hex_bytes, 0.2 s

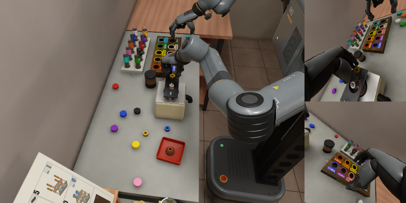R 135 645 967, -1 100 0, -99 -1 16, 73, tips 17 2 123, 28 91 125, 6 91 125, -13 40 67. L 74 660 712, 1 100 -2, 68 -2 -73, 25, tips 17 -26 124, 25 -68 125, 6 -67 125, -13 -40 67. Base. Camera 1642, -2 76 65, 100 2 0

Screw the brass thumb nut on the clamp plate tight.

8008008008008008003D98008008008008008008008008008008008007FE7FF80580B81A321BC4800800800800800800800800800800800800800800800
